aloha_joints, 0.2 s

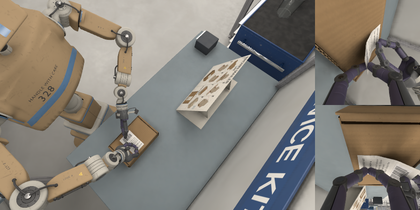R joints 87 30 -114 86 -34 3 -8, 479 -132 98, 21 45 -87, -91 42 0, 0, tips 0 -6 145, 0 7 146. L joints 66 15 -111 91 0 -17 -83, 407 -93 110, 33 -80 -51, 56 -27 79, 0, tips 0 6 145, 0 -6 146. Torso joints 626. Base. Camera 639 -207 1049, -12 34 -93, 95 31 -1
[1.160, 0.266, -1.931, 1.582, 0.008, -0.292, -1.457, 0.00, 0.000, 0.006, 0.145, 0.000, -0.006, 0.146, 1.519, 0.518, -1.994, 1.498, -0.598, 0.059, -0.138, 0.00, 0.000, -0.006, 0.145, 0.000, 0.007, 0.146, 0.626, 0.000, 0.000, 0.000]

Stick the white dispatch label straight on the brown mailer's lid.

[1.161, 0.267, -1.931, 1.583, 0.007, -0.292, -1.457, 0.00, 0.000, -0.001, 0.142, 0.000, 0.004, 0.141, 1.500, 0.514, -1.998, 1.481, -0.583, 0.056, -0.150, 0.00, 0.000, -0.004, 0.144, 0.000, 0.003, 0.145, 0.626, 0.000, 0.000, 0.000]
